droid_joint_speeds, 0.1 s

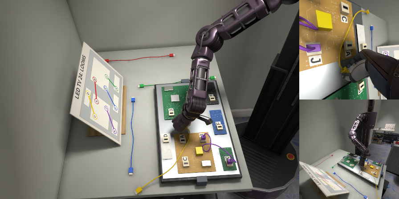R joints 38 44 -65 68 40 -68 46, 443 -339 57, -50 -12 -86, 82 -37 -43, 9, tips 13 23 105, 13 53 105, 6 36 55, -9 35 50, -18 35 45. Torso joints 872. Base. Camera 1019 -71 1040, -50 -38 -78, -55 83 -6

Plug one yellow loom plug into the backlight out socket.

[-0.13, 0.11, 0.00, 0.31, -0.40, 0.08, 0.41, 0.84, 0.000, 0.000, 0.000, 0.000, 0.000, 0.000, 0.000, 0.000, 0.000, 0.000, -0.004, 0.019, -0.001, -0.008, 0.012, 0.000, 0.000, 0.000, 0.00]
